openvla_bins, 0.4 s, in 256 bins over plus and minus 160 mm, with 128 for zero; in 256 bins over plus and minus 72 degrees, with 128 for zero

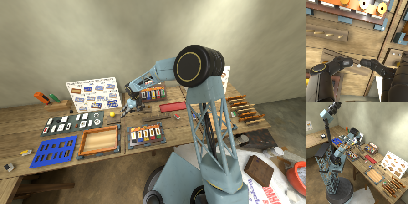R -149 81 900, -5 65 76, -95 21 -24, 17, tips 0 -22 157, 30 124 157, 0 18 159, -30 120 161. Base. Head 35 52. Camera 863, 0 -61 -79

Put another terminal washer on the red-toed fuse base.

100 100 168 129 148 151 30 128 128 128 128 128 128 128 128 128 128 128 128 128 128 128 128 128
